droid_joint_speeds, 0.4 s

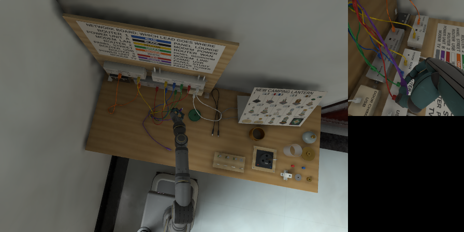R joints 3 24 13 92 84 5 -152, 666 87 233, 72 -33 -61, 49 87 10, 2, tips 15 28 91, 15 47 92, 5 38 53. Torso joints 504. Base. Camera 411 88 1356, 19 2 -98, 18 -98 1

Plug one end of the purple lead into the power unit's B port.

[0.30, -0.13, -0.08, 0.19, -0.34, 0.90, -0.20, 1.00, 0.001, 0.005, -0.003, 0.003, -0.005, -0.003, 0.000, 0.000, 0.000, 0.000, 0.000, 0.000, 0.000]
